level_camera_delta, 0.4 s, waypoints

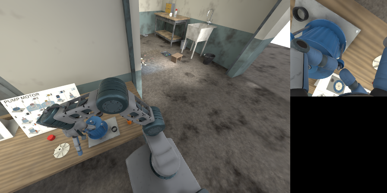R -378 600 249, -3 98 19, -99 0 -16, 12, tips 0 -15 128, 124 0 138, 0 15 128, -124 0 138. Base. Camera 733, 0 74 67, 100 0 0

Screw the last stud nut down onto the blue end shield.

R500500500500500500488t500508500i501500499m500495500r500500500 B500500500
